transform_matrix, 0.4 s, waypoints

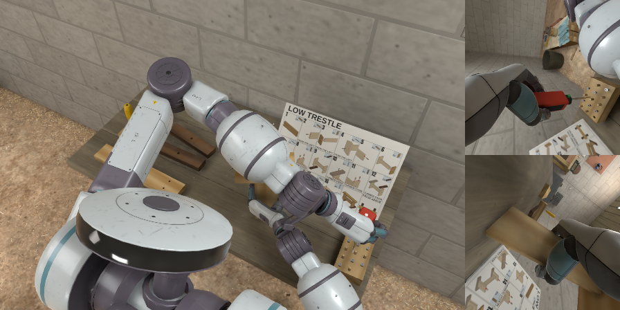R 635 43 127, 95 30 -1, -30 95 -2, 24, tips 21 28 150, 30 80 151, 7 66 151. L 559 -281 264, 69 -18 -70, 25 97 1, 35, tips 22 -30 153, 29 -85 154, 6 -85 154. Base. Camera -73 -300 1222, 53 36 -77, 51 -86 -4
right matrix: -0.008 -0.303 0.953 0.635 -0.020 0.953 0.302 0.043 -1.000 -0.016 -0.014 0.127; gripper: 0.024; thumb: 0.021 0.028 0.150; index: 0.030 0.080 0.151; middle: 0.007 0.066 0.151
left matrix: -0.674 0.253 0.694 0.559 0.181 0.967 -0.177 -0.281 -0.717 0.006 -0.697 0.264; gripper: 0.035; thumb: 0.022 -0.030 0.153; index: 0.029 -0.085 0.154; middle: 0.006 -0.085 0.154
base: 0.000 0.000 0.000

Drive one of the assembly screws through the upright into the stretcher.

right matrix: -0.003 -0.303 0.953 0.635 -0.023 0.953 0.302 0.044 -1.000 -0.021 -0.010 0.126; gripper: 0.010; thumb: 0.025 0.071 0.135; index: 0.029 0.066 0.148; middle: 0.007 0.056 0.148
left matrix: -0.674 0.254 0.693 0.558 0.179 0.967 -0.180 -0.280 -0.716 0.002 -0.698 0.251; gripper: 0.020; thumb: 0.028 -0.080 0.131; index: 0.029 -0.051 0.142; middle: 0.007 -0.068 0.147
